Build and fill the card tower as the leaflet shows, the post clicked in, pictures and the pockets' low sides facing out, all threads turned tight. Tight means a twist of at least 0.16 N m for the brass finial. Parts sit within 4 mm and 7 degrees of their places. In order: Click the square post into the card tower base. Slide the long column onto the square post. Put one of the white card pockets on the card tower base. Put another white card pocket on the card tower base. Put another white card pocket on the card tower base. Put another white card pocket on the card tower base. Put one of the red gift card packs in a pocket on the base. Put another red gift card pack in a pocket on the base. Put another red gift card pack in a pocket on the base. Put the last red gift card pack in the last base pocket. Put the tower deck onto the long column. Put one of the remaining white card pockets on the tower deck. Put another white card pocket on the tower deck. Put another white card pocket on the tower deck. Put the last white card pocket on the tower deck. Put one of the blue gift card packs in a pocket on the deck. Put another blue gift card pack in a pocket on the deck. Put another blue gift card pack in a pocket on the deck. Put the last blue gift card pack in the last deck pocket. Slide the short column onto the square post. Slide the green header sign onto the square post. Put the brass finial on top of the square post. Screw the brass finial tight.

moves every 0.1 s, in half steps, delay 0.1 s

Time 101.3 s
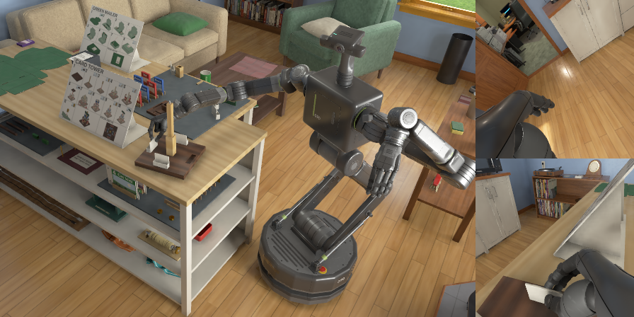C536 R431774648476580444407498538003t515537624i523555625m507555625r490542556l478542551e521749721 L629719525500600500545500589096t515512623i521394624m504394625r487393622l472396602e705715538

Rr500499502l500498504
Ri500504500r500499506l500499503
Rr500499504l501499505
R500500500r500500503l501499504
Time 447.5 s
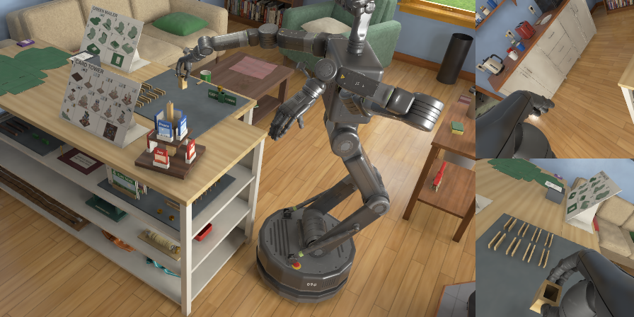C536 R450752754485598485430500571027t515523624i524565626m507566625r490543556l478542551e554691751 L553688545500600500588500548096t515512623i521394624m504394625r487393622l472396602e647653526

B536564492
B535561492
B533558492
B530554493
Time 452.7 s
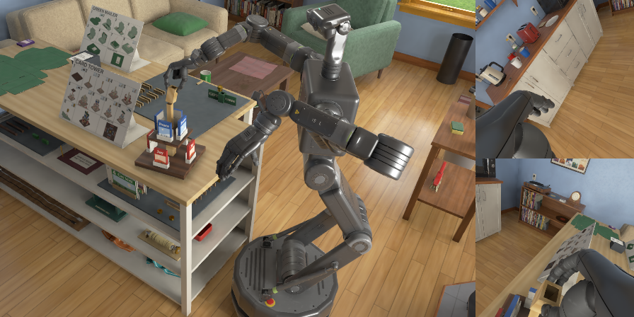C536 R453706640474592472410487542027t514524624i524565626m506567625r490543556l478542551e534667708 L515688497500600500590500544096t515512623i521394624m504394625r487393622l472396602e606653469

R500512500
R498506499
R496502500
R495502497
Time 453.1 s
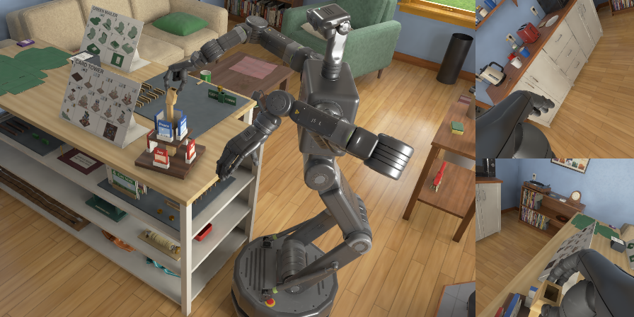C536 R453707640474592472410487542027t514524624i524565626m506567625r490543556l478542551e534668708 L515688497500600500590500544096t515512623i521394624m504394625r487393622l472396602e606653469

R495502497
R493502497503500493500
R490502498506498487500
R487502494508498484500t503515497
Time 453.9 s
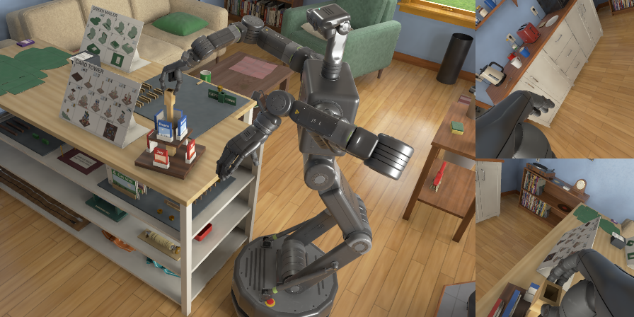C536 R450708638488597478409498541027t515523625i524565626m506567625r490543556l478542551e529666702 L515688497500600500590500544096t515512623i521394624m504394625r487393622l472396602e606653469

R497510501
hold
hold
hold
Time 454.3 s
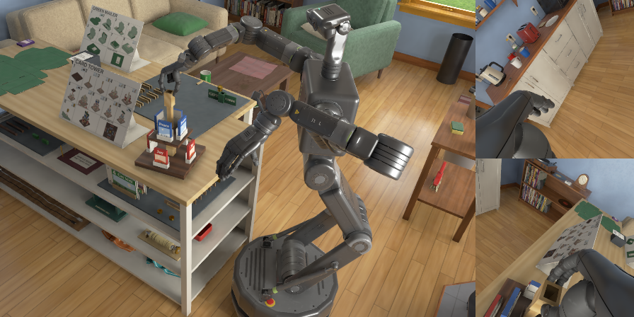C536 R449709638491598480409500541027t515523625i524565626m506567625r490543556l478542551e527666699 L515688497500600500590500544096t515512623i521394624m504394625r487393622l472396602e606653469

R502514501
R504526502e501504503
R504546502e500512504
R501560503e498518504
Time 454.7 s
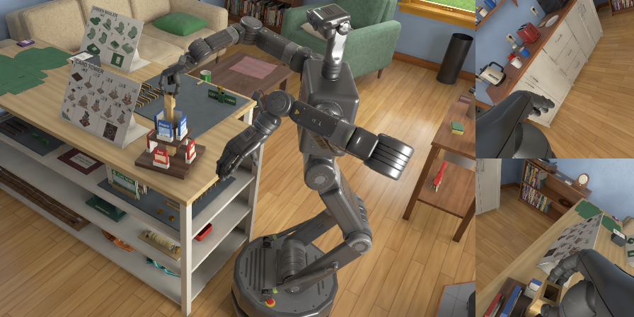C536 R450712638491597480409500541027t515524625i524565626m506567625r490543556l478542551e527666700 L515688497500600500590500544096t515512623i521394624m504394625r487393622l472396602e606653469

R499578502
R501586503
R502576501
R502556501500498500500
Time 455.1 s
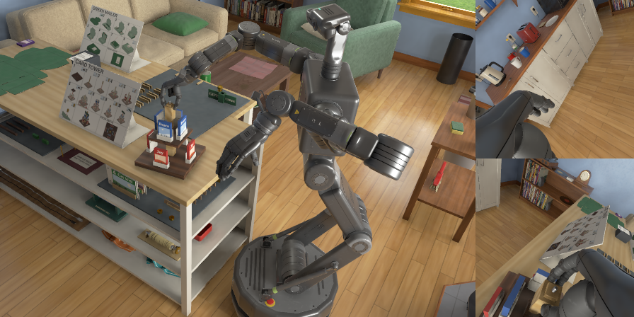C536 R450727638491598480409500541027t515524625i524565626m506567625r490543556l478542551e526672700 L515688496500600500590500544096t515512623i521394624m504394625r487393622l472396602e606653469

R502536501
R501526503
R499518502
R499514502
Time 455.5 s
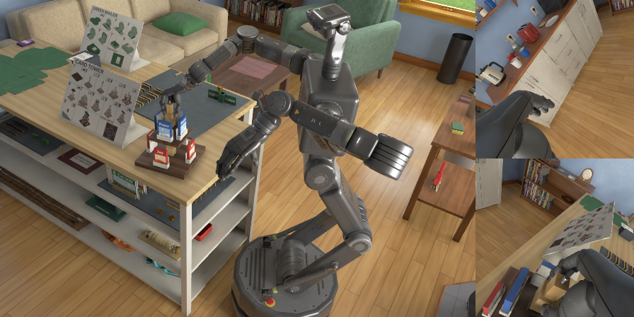C536 R450734638491598480408500540027t515524625i524565626m506567625r490543556l478542551e526676700 L515688496500600500590500544096t515512623i521394624m504394625r487393622l472396602e606653469

R501510503
R502508501
hold
hold
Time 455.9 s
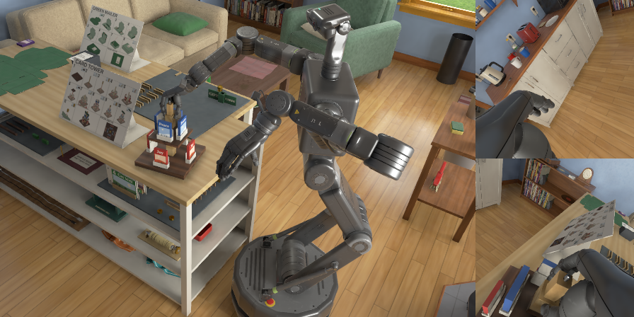C536 R450735638491598480408500540027t515524625i524565626m506567625r490543556l478542551e526677700 L515688496500600500590500544096t515512623i521394624m504394625r487393622l472396602e606653469

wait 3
R502504501
hold
Rt501515497m500495499
hold
hold
Rt501507499i499495499m500497499
Rt501500500i500499500m500500499
Rt500499500i500501500m500501500
Rt500498500i500501500m500502500
Rt500498500i500502500m500502500
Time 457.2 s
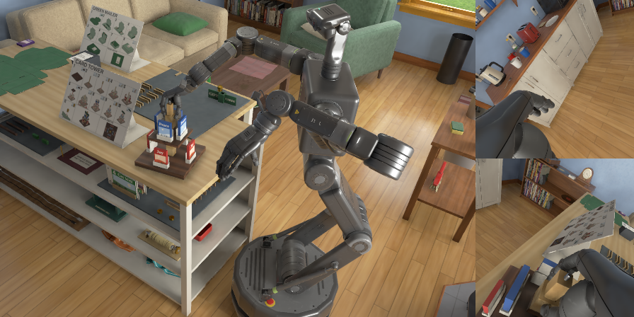C536 R450736638491598480408500540030t515522625i524567626m506568626r490543556l478542551e526678700 L515688497500600500590500544096t515512623i521394624m504394625r487393622l472396602e606653469

Rt500497500i500502500m500503500
Rt500495500i499509499m500505500r500500503l500499503
Rt500498500i499507499r500499504
Ri500504499r500498507l501498506
Rl501499503
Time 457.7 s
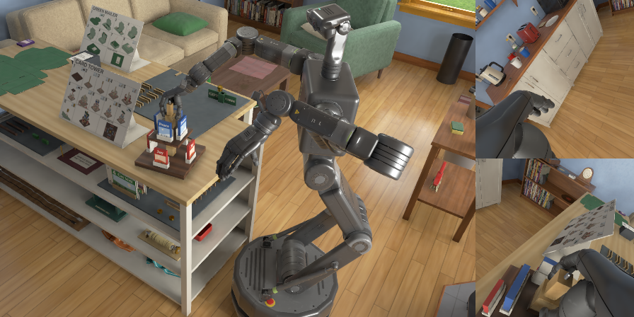C536 R450736638491598480408500540041t515518625i524574626m506574626r490542558l478541553e526678700 L515688496500600500590500544096t515512623i521394624m504394625r487393622l472396602e606653469

R501492503r500500504l500500503
R502476505r500500502l500500502
R505460522500504500500r500500502e512470512
R509452548502512501500e520468523
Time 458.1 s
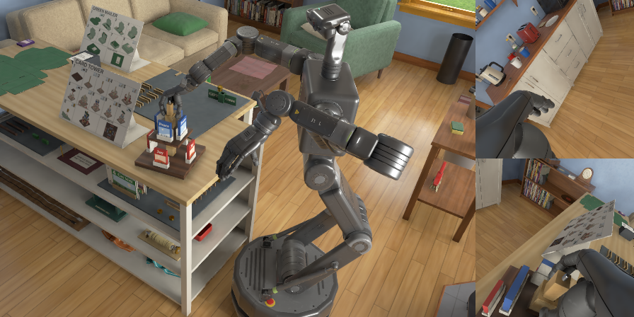C536 R450734639491598480408500540041t515519625i524575625m506574626r490541564l478540557e526677701 L515688496500600500590500544096t515512623i521394624m504394625r487393622l472396602e606653469

R509462577503522499500t500497500i500503500m500504500r500500501l501500501e529476533
R509484601503530497500e534490540
R508508616503536497500e534502540
R507522618503538497500l500499501e533506537
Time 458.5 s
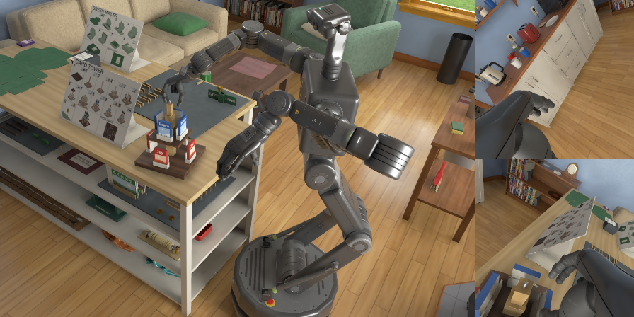C536 R451726652489598482415500552045t515517625i524577625m506577626r490541565l479540559e531672707 L515688496500600500590500544096t515512623i521394624m504394625r487393622l472396602e606653469

R507530618504538495500e528510530
R507536615504538495500e525514527
R509540614504538495500e524516524
R512540613503538497500e519514520
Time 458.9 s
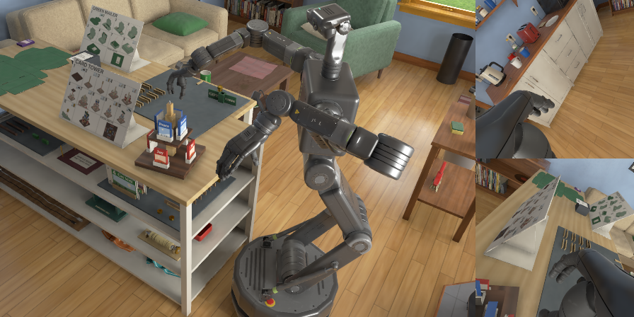C536 R453731675488599488431500572047t514516625i524577625m506578626r490541566l479539560e537674713 L515688497500600500590500544096t515512623i521394624m504394625r487393622l472396602e606653469

R517540611504538495500e523516522
R522538609504540495500e520514518
R530540608503540495500e522514519
R536542604503540495500e524512520
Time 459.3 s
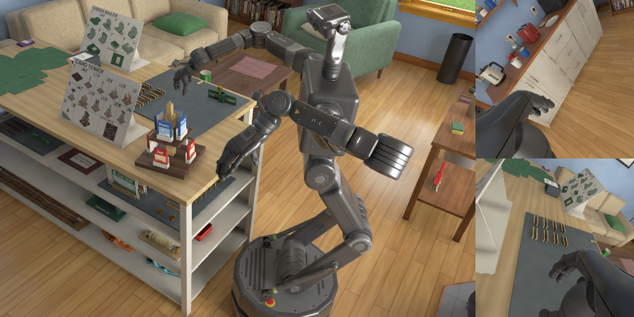C536 R456739698488599493452500588047t514516625i524577625m506578626r490541566l479539560e542677718 L515688497500600500590500544096t515512623i521394624m504394625r487393622l472396602e606653469

R544542601503540495500
R549540600503540495500
R554540598503540495500
R559540593503538495500
